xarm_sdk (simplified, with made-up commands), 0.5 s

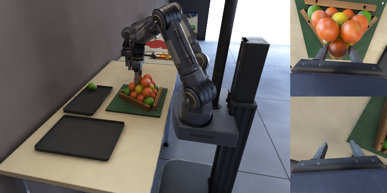R 523 -281 111, 0 0 -100, -49 87 0, 68. L 396 -58 124, 0 1 -100, 0 100 1, 60. Base. Camera 116 1043 628, 19 -86 -48, -98 -22 1
right.set_servo_cartesian([523.0, -281.1, 110.5, -179.9, 0.1, -150.6])
right.set_gripper_position(524)
left.set_servo_cartesian([396.0, -57.5, 124.1, 179.6, -0.1, -179.9])
left.set_gripper_position(461)
base.move(0.0, 0.0, 0.0)

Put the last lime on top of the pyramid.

right.set_servo_cartesian([583.7, -220.7, 104.7, -178.5, 3.4, -150.1])
left.set_servo_cartesian([416.1, -16.3, 171.8, 179.5, -0.1, -179.9])
left.set_gripper_position(523)
base.move(-0.1, -0.1, 0.0)
